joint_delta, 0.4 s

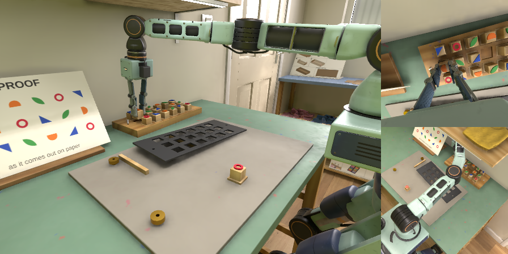R joints 4 85 91 46 -91 89 -141, 701 222 71, 11 1 -99, 6 -100 0, 25. Torso joints 316. Base. Camera 27 672 301, 63 -69 -36, -74 -67 0

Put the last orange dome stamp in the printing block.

R501502498502500497502489 B500500500
